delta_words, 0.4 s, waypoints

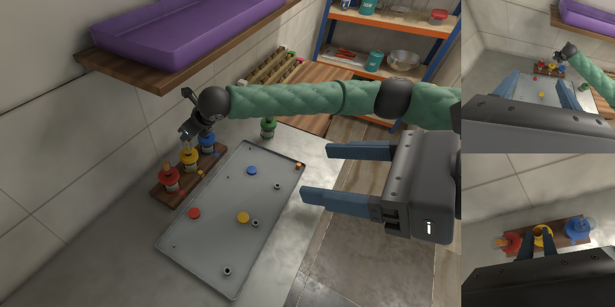R -147 533 583, -50 81 31, 54 1 84, 17. L 116 238 192, -72 47 50, 57 -1 82, 75. Base. Camera 725, -1 73 69, 100 1 0

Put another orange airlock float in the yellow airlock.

R left 1 down 9 tipaway 0 open 15 L right 0 B500500500
